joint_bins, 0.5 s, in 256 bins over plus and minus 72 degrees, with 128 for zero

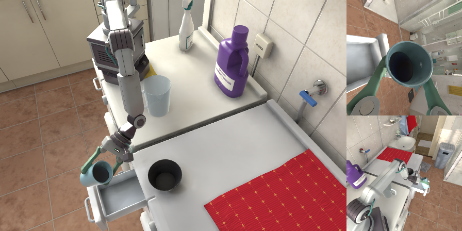R joints 55 79 83 -114 53 -70, 190 -544 953, -31 -83 -47, -72 -12 69, 66. Camera 546 -788 1687, -22 59 -78, 94 35 0

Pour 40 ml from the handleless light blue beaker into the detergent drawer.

129 130 126 128 129 127 143
